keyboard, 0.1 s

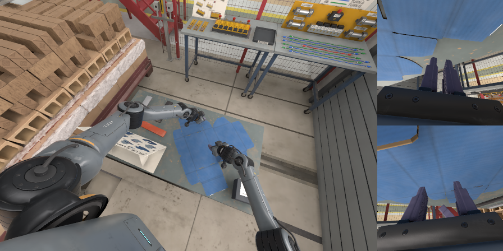R 164 822 293, -19 82 54, -94 0 -33, 50. L 104 842 515, 44 81 39, -44 -18 88, 15. Base. Head 41 62. Camera 893, 0 88 47, 100 0 0

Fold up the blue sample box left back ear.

R> a12 f12 s4 L> a1 f8 w4 x15
